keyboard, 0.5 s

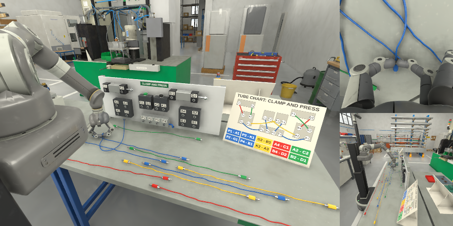R -435 603 874, -3 100 -1, -95 -3 -30, 3, tips 0 -15 158, 30 123 159, 0 11 160, -30 122 159. Base. Camera 1392, -1 45 89, 100 2 0

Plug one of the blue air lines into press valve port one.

> r26 x3 thumb 0 5 -3 index 0 -13 9 middle 0 -7 -5 ring 0 -11 7
